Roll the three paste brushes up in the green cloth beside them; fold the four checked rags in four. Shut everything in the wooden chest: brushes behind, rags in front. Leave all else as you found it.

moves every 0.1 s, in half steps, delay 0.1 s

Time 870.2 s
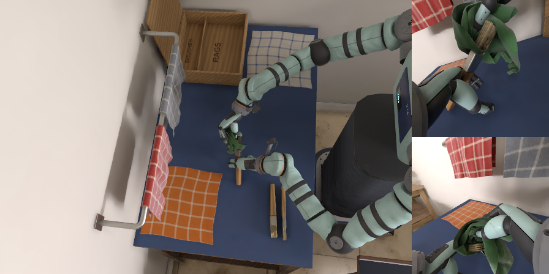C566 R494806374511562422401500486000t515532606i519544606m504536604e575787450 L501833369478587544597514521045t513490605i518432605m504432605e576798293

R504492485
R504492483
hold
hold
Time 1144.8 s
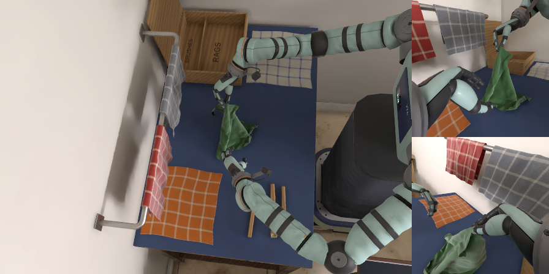C566 R490789405503588452403491478000t517535606i521544606m504533603e574783457 L499804363521575563583520448040t512487604i518435606m503434606e566771277

hold
hold
hold
hold
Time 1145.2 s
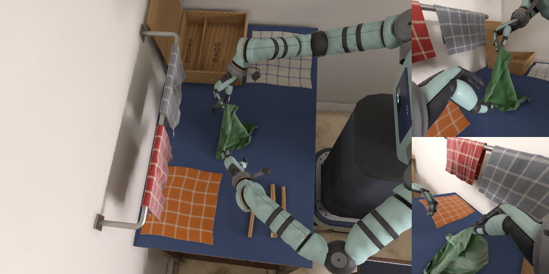C566 R490789405503588452403491478000t517536606i521544606m504533603e574783457 L500804363521575563583521448040t512487604i518435606m503434606e566771277

hold
hold
hold
hold
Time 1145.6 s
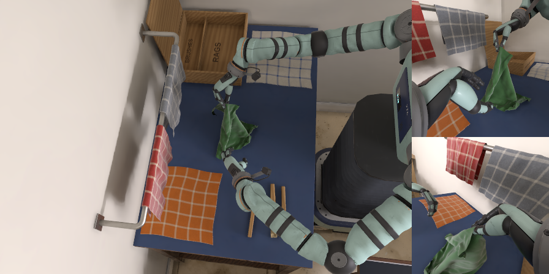C566 R490789405503588452403491478000t516536606i521543606m504534603e574783457 L500804363521575563583521448040t512487604i518435606m503434606e566771277

hold
hold
hold
L506494503495502505500t501501501i500499500m500499500
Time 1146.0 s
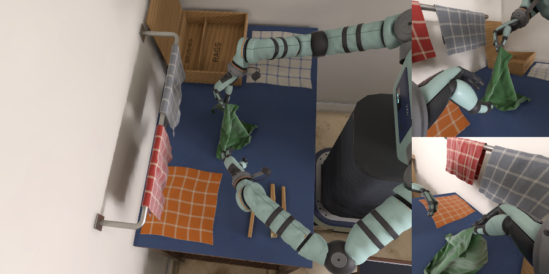C566 R490789405503588452403491478000t516536606i521543606m504534603e574783457 L500804363521575563583521448040t512487604i518435606m503434606e566771277

L509492507491504507500
L514488512485504512500
L518484516478506517500
L520482516472508520500
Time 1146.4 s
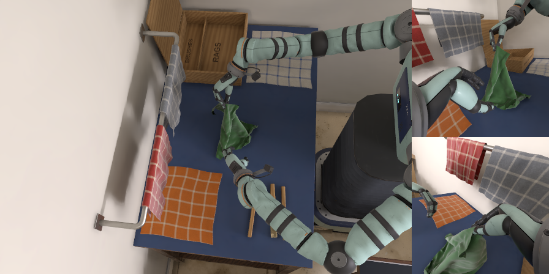C566 R490789405503588452403491478000t516536606i521543606m504534603e574783457 L501803364517581556580522444042t513488605i518434606m503433606e565765276

L522482517471510522500
L523482519471510522500
L523482519471510522500
L522482517473510522500
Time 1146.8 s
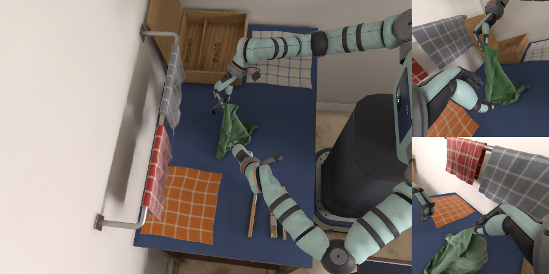C566 R490789405503588452403491478000t516536606i521543606m504534603e574783457 L505800368505593535572521434042t513488605i518434606m503433606e562757277

L524484517473508522500
L525484519471508522500
L523484521471510522500
L523486525473512524500
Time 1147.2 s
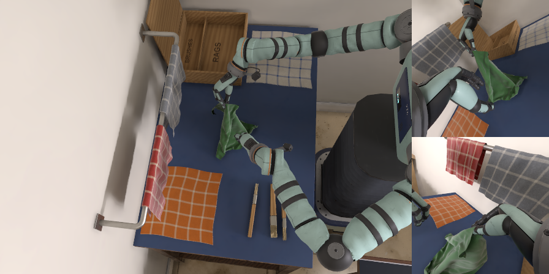C566 R490789405503588452403491478000t516536606i521543606m504534603e574783457 L509798371491599514564517425042t513488605i518434606m503433606e559752281

L522488527477512525500
L520490530477512527500
L518490534479512527500
L519492536479512527500
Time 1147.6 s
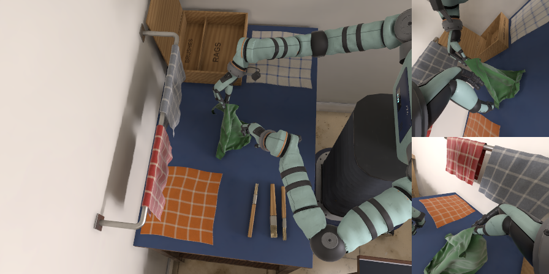C566 R490789405503588452403491478000t516536606i521543606m504534603e574783457 L513796376472596498554514417042t513488605i518434606m503433606e555752287

L521492536480514529500
L521492536480514529500e483496540
L518494534479514527500
L518494534479514527500
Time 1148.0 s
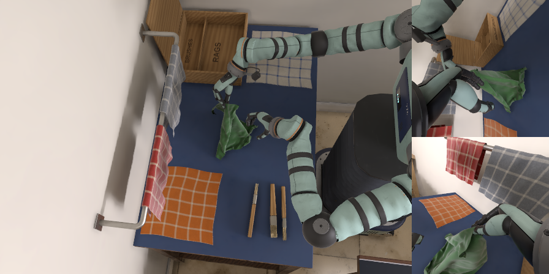C566 R490789405503588452403491478000t516536606i521543606m504534603e574783457 L516794384451586487542510410042t513488605i518434606m503433606e551751296

R502496500 L516492534481512529500
L511492537483512528500
L503494540483512528500
L492492545485510528500
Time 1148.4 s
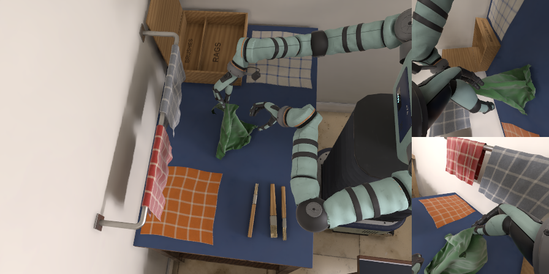C566 R490789405503588452403491478000t516536606i521543606m504534603e574783457 L517793392433571481532505405042t513488605i518434606m503433606e548753307

L482492549487508528500
L480492549489508528500
L482492545489508524500
R504496499 L486494534492506517500
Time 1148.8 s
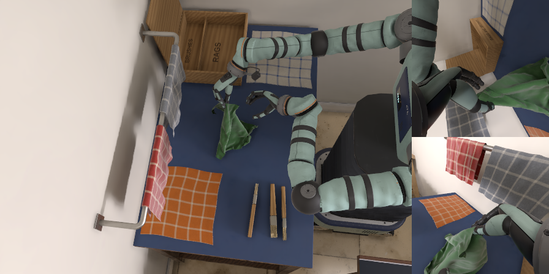C566 R490789405503588452403491478000t516536606i521543606m504534603e574783457 L513791403418554480525501403042t513488605i518434606m503433606e547754318

L491496521496504513500
hold
hold
hold
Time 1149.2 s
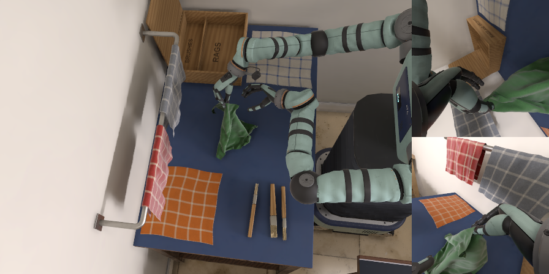C566 R490789405503588452403491478000t516536606i521543606m504534603e574783457 L510791407414547480523499403042t513488605i518434606m503433606e547754321

L502496500
hold
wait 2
L500500498
L494502497e498494500
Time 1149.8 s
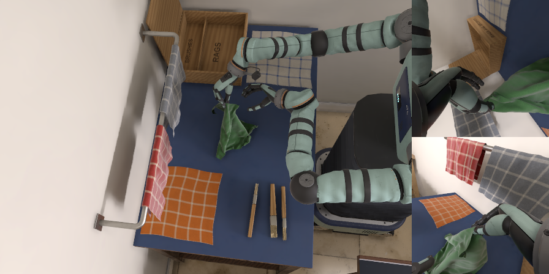C566 R490789405503588452403491478000t516536606i521543606m504534603e574783457 L510791407414547480522500403042t513488605i518434606m503433606e547754321

L487504496
L483508494
L481510492
L479510493
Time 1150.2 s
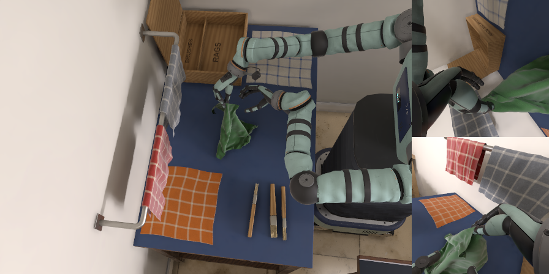C566 R490789405503588452403491478000t516536606i521543606m504534603e574783457 L507793406414547480523500403042t513488605i518434606m503433606e547754320

L477510493
L479510495
L481510494
L481508494
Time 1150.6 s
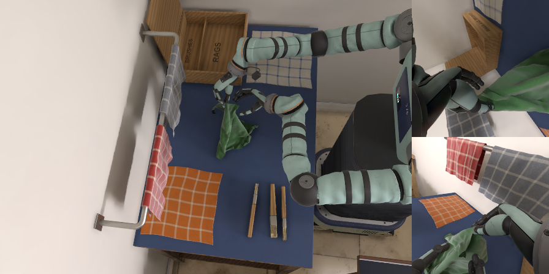C566 R490789405503588452403491478000t516536606i521543606m504534603e574783457 L501796405414547480523500403042t513488605i518434606m503433606e547755320

L487504496
L494502497
L498500498
hold
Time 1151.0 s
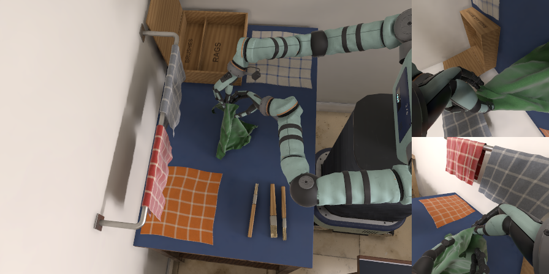C566 R490789405503588452403491478000t516536606i521543606m504534603e574783457 L498798404414547480523500403042t513488605i518434606m503433606e547755320

hold
Lt500495500i500506500m500505500
hold
Lt500494500i500506500m500506500
Lt500494500i500507500m500506500
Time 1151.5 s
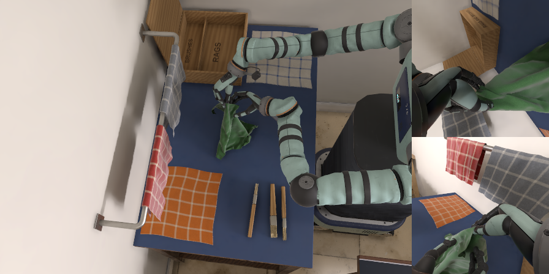C566 R490789405503588452403491478000t516536606i521543606m504534603e574783457 L498798404414547480523500403032t513484605i518439606m503438606e547755320

Lt500494500i500507500m500506500
Lt500494500i500507500m500506500
Lt500494499i500507499m500506499
Lt500494499i500507499m500506499
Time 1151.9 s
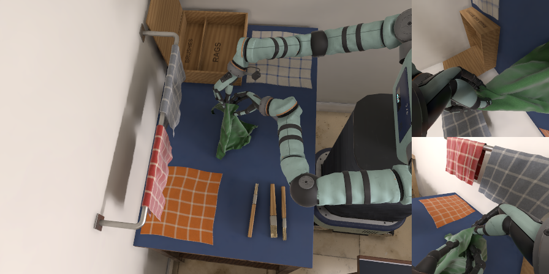C566 R490789405503588452403491478000t516536606i521543606m504534603e574783457 L498798404414547480523500403018t513477605i518448606m503445605e547755320

Lt500494500i500506500m500505500
Li500505500m500505500
Lt500496500i500505500m500505500
Lt500495500i500506500m500505500
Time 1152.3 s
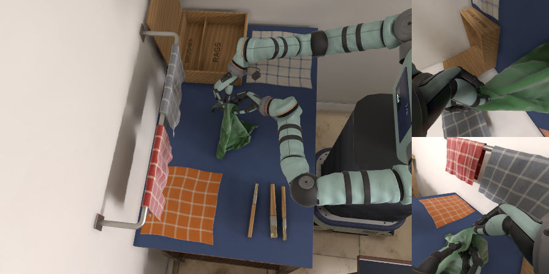C566 R490789405503588452403491478000t516536606i521543606m504534603e574783457 L498798404414547480523500403005t513471605i518454606m503452605e547755320

Lt500494499i500505499m500505500
Lt500495500i500505499m500505500
Lt500494500i500505499m500505500
Lm500505500
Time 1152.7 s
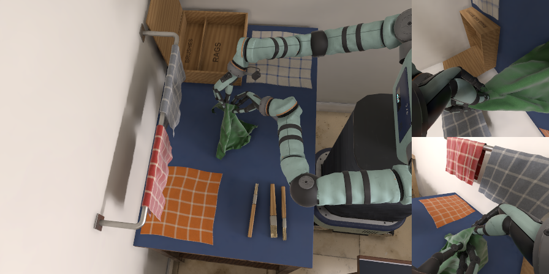C566 R490789405503588452403491478000t516536606i521543606m504534603e574783457 L498798404414547480523500403000t513468606i518457606m503458606e547755320

Lt500492499m500505500
Lt500491497i499506498m500502499
Lt501486495i498509496m501504497
Lt501482493i498512495m501505496
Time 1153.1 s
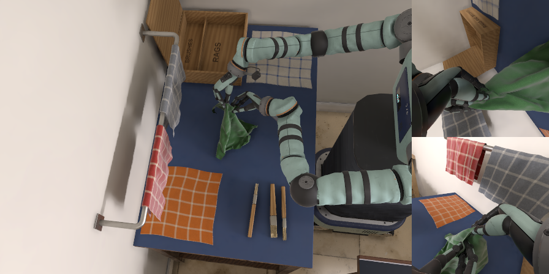C566 R490789405503588452403491478000t516536606i521543606m504534603e574783457 L498798404414547480523500403000t512467606i518458606m503460605e547755320

Lm501505497
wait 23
L502496498
hold
hold
R500494502
R501492504t498513496i496491497m500504501
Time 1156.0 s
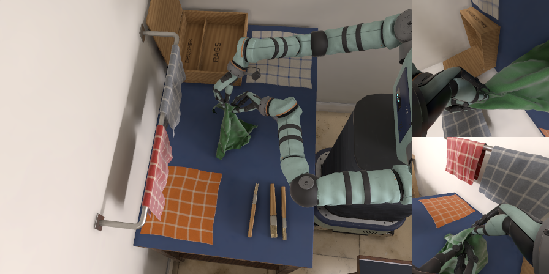C566 R490789406503588452403491478000t516536606i521543606m504534603e574783457 L498797404414547480523500403000t513466605i520459605m504460605e547755319

R501490506t497498498i497503499m499514502
R501490506t497488499i498514501m499520502
Rt498484499i499516500m500522502
Rt499483499i499513499m501517501
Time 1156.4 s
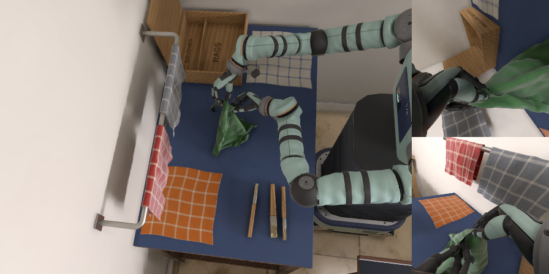C566 R489788407503588452403491478012t513528605i518554607m503552605e573782458 L498797404414547480523500403000t513466605i520459605m504460605e547755320

Rt500491500i500505499m501507500
Rt500497500
Ri500499500
hold
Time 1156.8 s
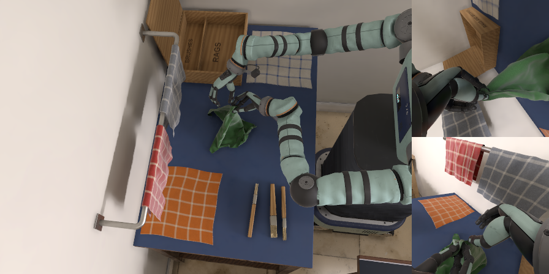C566 R489788407503588452403491478026t513520605i518559606m504559605e573782458 L498797404414547480523500403000t513466605i520459605m504460605e547755320

hold
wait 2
R501492504 L503496496
R498486512
R497478521 L505496493
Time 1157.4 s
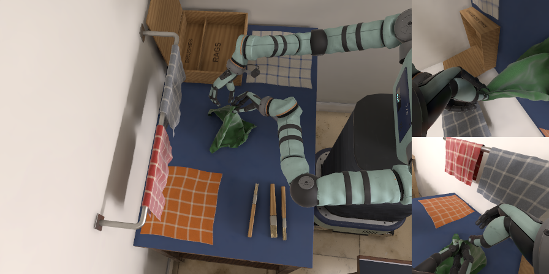C566 R489787408503588452403491478026t513520605i518559606m504559605e573781458 L498797404414547480523500403000t513466605i520459605m504460605e547755319

R496472529 L507496491
R494470535 L507494489502500500500
R495472539502500500500 L506492485501502496500
R501482540 L503488477505504489500e498478472
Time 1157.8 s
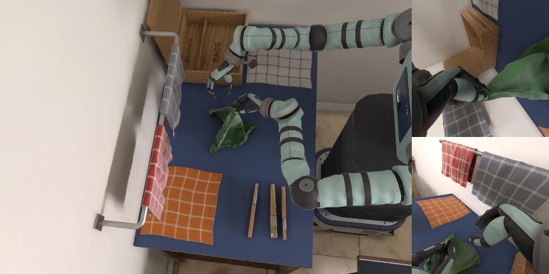C566 R487782415503588452403491478026t513520605i518559606m504559605e572777461 L499797402414548481522500402000t513466605i520459605m504460605e547755316

R505492540504498501500 L500484470508506485500e501470460
R511502541506496501500 L497480460509510479500e504464449
R518510542506498501500 L494478456513512474500e507460443
R519516538506498503500 L492482453513510472500
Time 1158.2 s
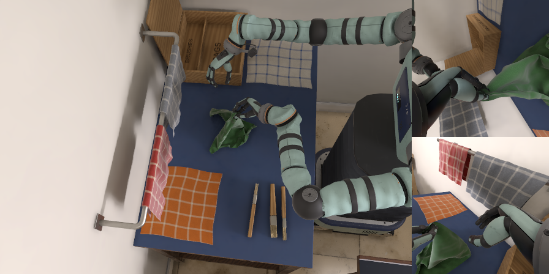C566 R489782425503590456403491476026t513520605i518559606m504559605e574778467 L499794394422562491516505401000t512466605i520459605m504460605e548747305

R518518534508496503500 L492486453513512472500
R521524525506496503500 L490494453513512472500
R524526517507496505500 L487502449513512472500
R524528513507498505500 L487508449512514470500i496509496
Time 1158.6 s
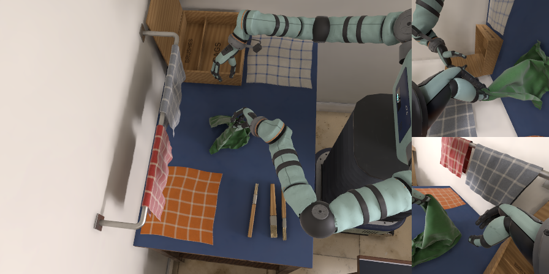C566 R492787431501592460404490473026t513520605i518559606m504559605e579782471 L497793385435576502509511401000t512466605i520459605m504460605e551739294

R524530511507498505500 L490512457510514470500e506408517
R523528507507496505500 L493514465511512474500i497510496e501374568
R519524506504496503500 L483502460510506483500e506378594
R517522504504498503500 L480496456508504485500e505422584
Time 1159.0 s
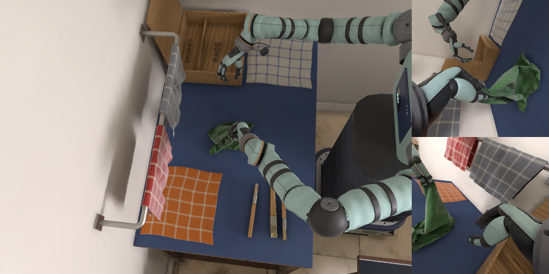C566 R497794433498594465405487470026t513520605i518559606m504559605e585787473 L495797376451586515502519402000t511466605i518459605m504459606e553716303

R518526498505498505500 L486508457508508481500e499474555
R517528490507496505500 L488518455509510477500t502483494e489516524
R516530482507496505500 L488526453509510477500e483540506
R516530480507498505500 L488528455509510479500e484552498
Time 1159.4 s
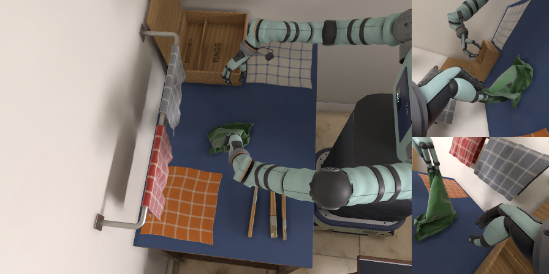C566 R500800433495595469407485468026t513520605i518559606m504559605e589793473 L492799367466591524500526403000t512466605i519459605m504459606e552716309

R514530484507498505500e514526484 L489526459510510481500e483560492
R512528486507496505500 L489520463510508483500e487558492
R511518489 L494514472506506487500e489550493
R509512493502500502500 L498510482505504491500e494538497
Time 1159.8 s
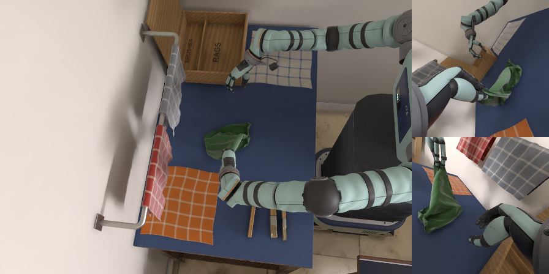C566 R502808429492596474408483465026t513520605i518559606m504559605e592797471 L489805358481593533497533406000t512466605i519459605m504459606e549727307

L499504492e496524501
L502500498
hold
hold
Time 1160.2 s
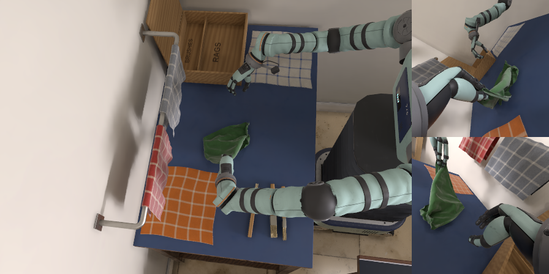C566 R503809429492596474408483465026t513520605i518559606m504559605e593798470 L489807357484592534497534406000t512466605i519459605m504459606e549729306

hold
hold
R500498500
hold
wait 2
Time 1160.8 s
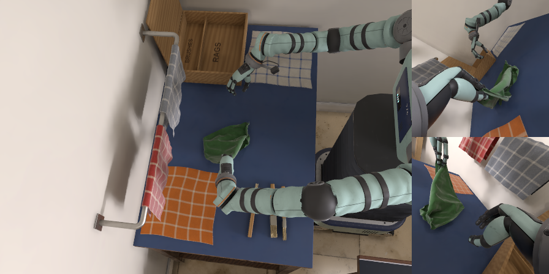C566 R503809429492596474408483465026t513520605i518559606m504559605e592798470 L489807357484592534497534406000t512466605i519459605m504459606e549729306

L504488503500502498500
L503478510499502496500e499500506
L504464518499502492500e500496502
L505450524498504488500e501492506
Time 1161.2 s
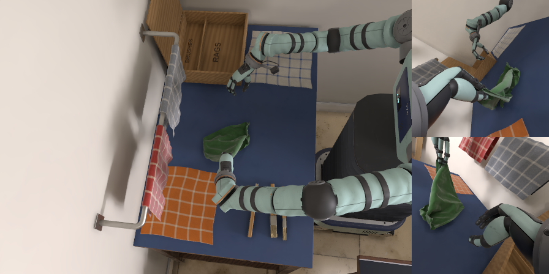C566 R503809429492596474408483465026t513520605i518559606m504559605e593798470 L489802359487593534497534406000t512466605i519459605m504459606e549728306

L505442526500506486500e500492512
L504438530500506486500e500494514
L506438531500504488500e499494510
L508440531501504490500e500494512
